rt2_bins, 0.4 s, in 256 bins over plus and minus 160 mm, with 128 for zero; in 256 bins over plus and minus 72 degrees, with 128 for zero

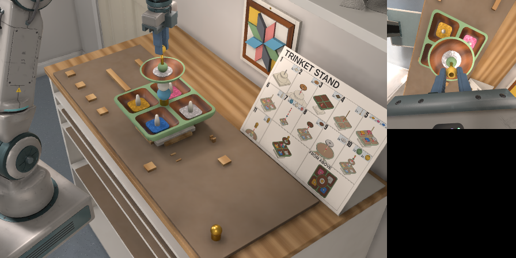R 552 -28 304, 0 0 -100, 98 20 0, 22. Base. Camera -283 -845 995, 58 49 -65, 64 -77 0

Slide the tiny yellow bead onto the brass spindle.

0 127 127 119 130 128 128 254 128 128 128
